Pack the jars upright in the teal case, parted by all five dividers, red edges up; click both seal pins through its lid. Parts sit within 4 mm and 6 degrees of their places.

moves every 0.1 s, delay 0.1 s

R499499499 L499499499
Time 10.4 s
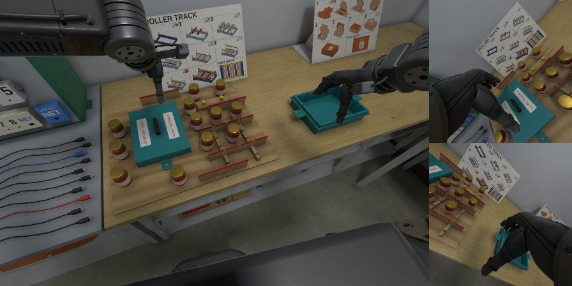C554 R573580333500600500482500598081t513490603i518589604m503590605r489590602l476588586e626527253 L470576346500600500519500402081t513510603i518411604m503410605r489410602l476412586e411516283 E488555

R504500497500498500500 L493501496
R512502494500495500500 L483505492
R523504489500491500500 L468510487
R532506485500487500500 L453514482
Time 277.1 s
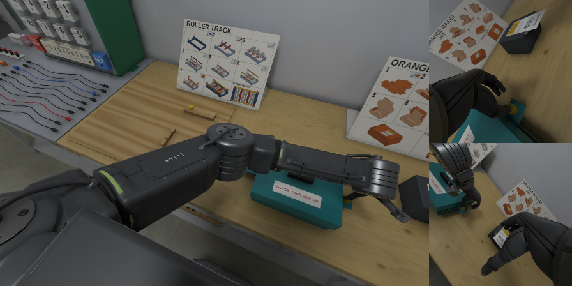C551 R629585258500600500516500599081t513490603i518589604m503590605r489590602l476588586e606523167 L602628303499600499419498442027t512481605i520441605m505441605r492466555l482467550e510577305 E523552

L497500499
L493496496e495497507
L489494493
L487497490
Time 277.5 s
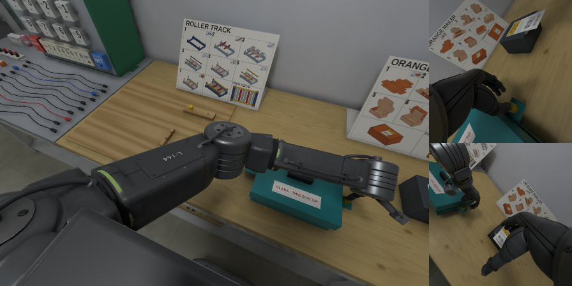C551 R629585258500600500516500599081t513490603i518589604m503590605r489590602l476588586e605523166 L601627302500600499419499442022t515476605i520441605m505441605r492466555l482467550e508577306 E523552

L487502491t498503500
L490509493t497505500
L494513496t497505500
L497511498t498503500
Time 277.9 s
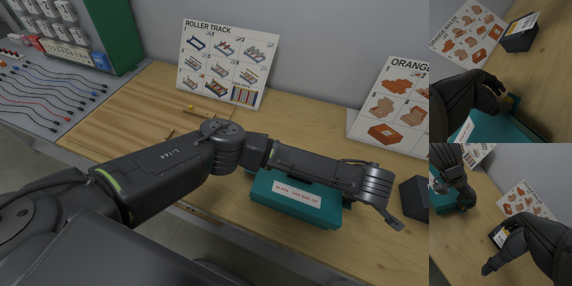C551 R629585258500600500516500599081t513490603i518589604m503590605r489590602l476588586e605523166 L597628299500600500419500442024t514478605i520441605m505441605r492466555l482467550e505578308 E523552

hold
hold
hold
hold
Lt500496500i500503500m500503500
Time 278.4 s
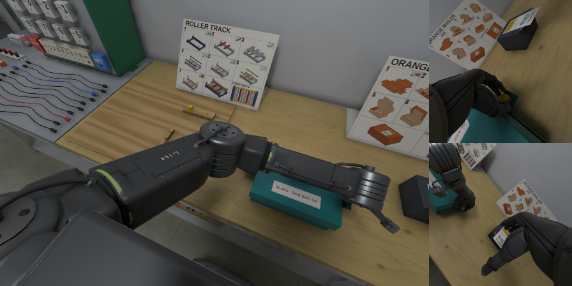C551 R629585258500600500516500599081t513490603i518589604m503590605r489590602l476588586e605523166 L597630299500600500419500442026t513480605i520441605m505441605r492466555l482467550e505579308 E523552

Lt500494500i500505500m500505500
Li500505500m500505500
Lt500495500i500505500m500505500
Lt500495500i500505500m500505500
Lt499495500i500505500m500505500
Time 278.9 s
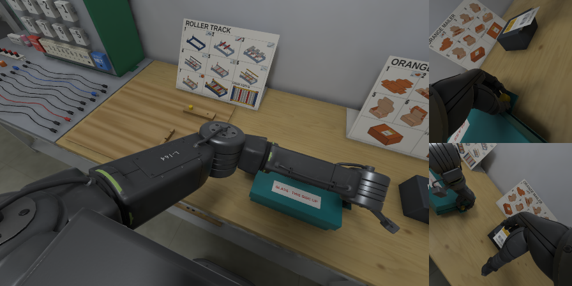C551 R629585258500600500516500599081t513490603i518589604m503590605r489590602l476588586e605523166 L597630299500600500419500442015t513474605i520447605m505446605r492466555l482467550e505579308 E523552

Lt500500499i500501500
Lt500494498i499503499m500502499
Lt501489496i499505498m500504497r500500498l500500498
Lt501486496i499507498m500505497
Lr500500497l501500498
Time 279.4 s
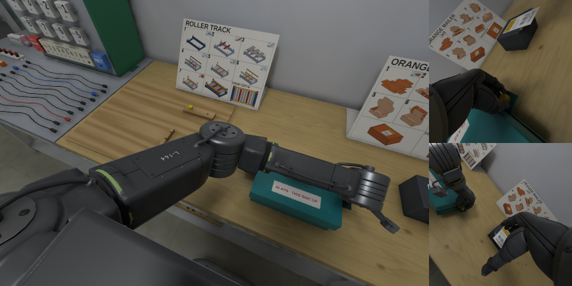C551 R629585258500600500516500599081t513490603i518589604m503590605r489590602l476588586e605523166 L597630299500600500419500442011t513472604i520449606m505449605r492466554l482467549e505579308 E523552

Ll501500498
Lm500506498r500500498
Lr500500498l500500498
hold
Lr500500498l500500498
hold
Lt501489497m500505498r500500498l500499498
Lt501492497i499505498m500504498r500499498
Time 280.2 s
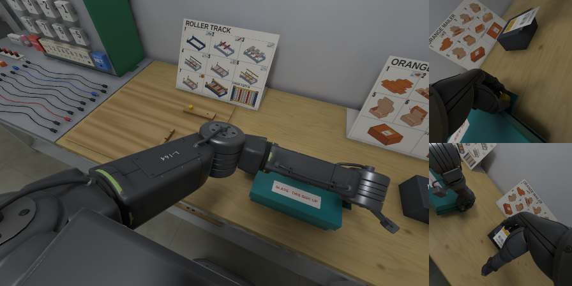C551 R629585258500600500516500599081t513490603i518589604m503590605r489590602l476588586e605523166 L597630299500600500419500442011t513472605i520449606m506449605r492466549l482467545e505579308 E523552

L499500500t501493498i499504498m500503498
L499499500t501495499i499503499m500502499l500499500
Lt501495499i499502499r499499501l500499501
L499497500t501496499m500501500r499500502l500500502
L499496500r500500503
L499495499l500501502
L499494499t500496499i500502500r500500502
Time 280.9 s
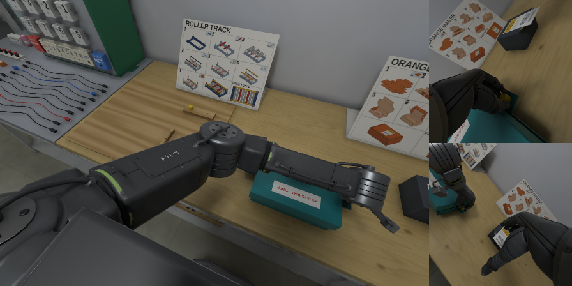C551 R629585258500600500516500599081t513490603i518589604m503590605r489590602l476588586e605523166 L597630299500600500419500442012t513473605i520448605m506449606r491465550l482466546e505579308 E523552

hold
Lr500500501l501500501
Lr500500501
hold
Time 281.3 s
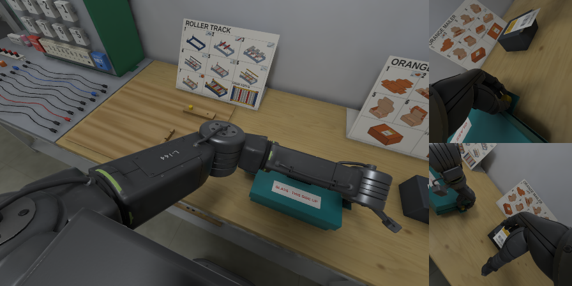C551 R629585258500600500516500599081t513490603i518589604m503590605r489590602l476588586e605523166 L597629299500600500419500442012t513473605i520449606m506449606r492466552l482467547e505579308 E523552

Ll500500501
Lt501497499r500500501
Li500501499m500501499
Lt500499500i500501500m500501500
L498499500500499500500t500501500i500499500m500499500r500500499l500500499
Lt500502500i500498500m500498500
L498497500t500502500i500497500m500497500
L499488499t500503500i500497500m500497500
L497476501t500505500i500494500m500495500r500500501l501500501
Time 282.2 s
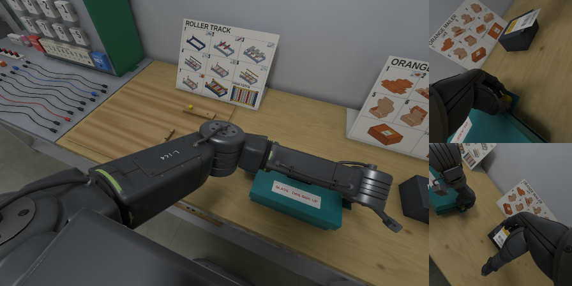C551 R629585258500600500516500599081t513490603i518589604m503590605r489590602l476588586e605523166 L597629299500600500419500441016t513475605i521447605m506447606r492466552l482467547e505579308 E523552

L491463507t500510500i500490500m500490500r500500502l500500501e495476515
L481456515500499500500e487465525
L467464527500498500500i499494500r500500502l500500501e473459535
L454477538500497500500l500500501e460468538
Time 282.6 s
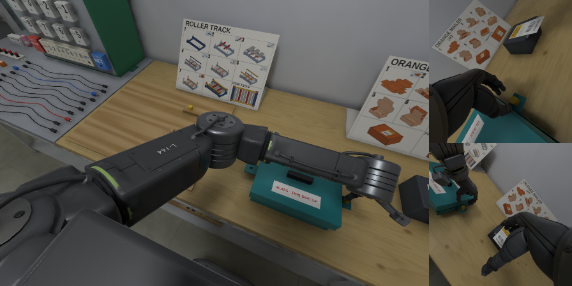C551 R629585258500600500516500599081t513490603i518589604m503590605r489590602l476588586e605523166 L595620301500600500420500441032t513483605i521438606m506438606r492466554l482467548e503574312 E523552

L445489545500496500500e449481537
L441495549l500500501e443490533
L440498550500496501500r500501501e441495528
L440499550e438495524
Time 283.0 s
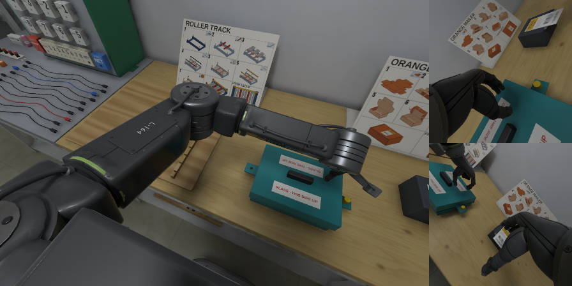C551 R629585258500600500516500599081t513490603i518589604m503590605r489590602l476588586e605523166 L582615313501600500422501438037t513485605i520436606m506436606r492466555l482467549e490566323 E523552

L440500550500496501500e438497519
L439500550e438495515
L439500550500496500500e439495511
L440500550500496500500e440495507
